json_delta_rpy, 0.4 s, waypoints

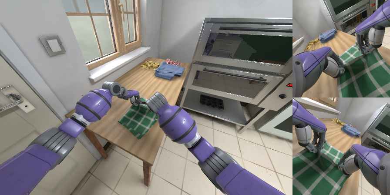R 593 -36 864, 13 13 -98, 94 -32 9, 0, tips 16 46 121, 20 59 125, 4 54 124, -13 53 122. L 640 63 864, -2 -18 -98, -82 56 -9, 0, tips 17 -44 121, 21 -58 125, 4 -59 125, -13 -54 122. Base. Head 0 40. Camera 174 0 1315, 77 0 -64, 0 -100 0

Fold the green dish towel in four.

{"right": {"position": {"x": 0.7, "y": 0.1, "z": 48.0}, "rotation": {"roll": -0.1, "pitch": 0.0, "yaw": 0.0}, "thumb": {"thumb_x": 2.8, "thumb_y": 19.0, "thumb_z": -10.1}, "index": {"index_x": -0.5, "index_y": -17.1, "index_z": -7.0}, "middle": {"middle_x": 0.6, "middle_y": -5.8, "middle_z": -2.9}, "ring": {"ring_x": 0.0, "ring_y": -0.1, "ring_z": 0.0}}, "left": {"position": {"x": 0.2, "y": 0.2, "z": 46.0}, "rotation": {"roll": 0.0, "pitch": 0.1, "yaw": 0.0}, "thumb": {"thumb_x": 2.0, "thumb_y": -19.6, "thumb_z": -9.7}, "index": {"index_x": -0.9, "index_y": 16.4, "index_z": -6.7}, "middle": {"middle_x": 0.0, "middle_y": 7.9, "middle_z": -4.0}, "ring": {"ring_x": 0.0, "ring_y": 0.1, "ring_z": 0.0}}, "base": {"forward": -0.1, "left": -0.1, "turn_left": 0.0}, "head": {"pan": 0.0, "tilt": -0.1}}
